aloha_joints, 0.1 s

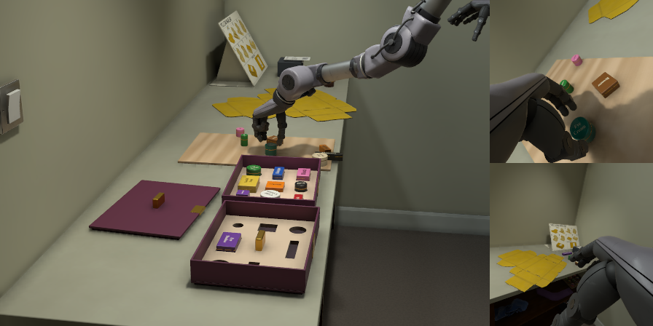R joints -18 10 137 20 -55 21, 431 -227 333, 38 42 -82, 92 -14 36, 96, tips 15 -12 123, 26 105 124, 5 106 125, -16 106 122, -40 102 103. L joints 18 18 53 18 -36 0, 542 465 55, 0 0 -100, -98 -19 0, 48, tips 15 -15 124, 23 -79 125, 5 -78 125, -11 -40 66, -27 -38 60. Torso joints 648. Base. Camera -1039 1649 676, 78 -54 -33, -57 -82 0
[0.317, 0.320, 0.922, 0.322, -0.626, -0.007, 0.50, 0.015, -0.015, 0.124, 0.023, -0.079, 0.125, 0.005, -0.078, 0.125, -0.011, -0.040, 0.066, -0.027, -0.038, 0.060, -0.315, 0.180, 2.390, 0.347, -0.960, 0.364, 1.00, 0.015, -0.012, 0.123, 0.026, 0.105, 0.124, 0.005, 0.106, 0.125, -0.016, 0.106, 0.122, -0.040, 0.102, 0.103, 0.648, 0.000, 0.000, 0.000]

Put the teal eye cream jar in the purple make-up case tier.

[0.348, 0.309, 0.836, 0.335, -0.571, -0.040, 0.50, 0.015, -0.016, 0.124, 0.023, -0.078, 0.125, 0.005, -0.077, 0.125, -0.011, -0.040, 0.066, -0.027, -0.038, 0.060, -0.315, 0.180, 2.390, 0.348, -0.960, 0.364, 1.00, 0.015, -0.012, 0.123, 0.026, 0.105, 0.124, 0.005, 0.106, 0.125, -0.016, 0.106, 0.122, -0.040, 0.102, 0.103, 0.648, 0.000, 0.000, 0.000]
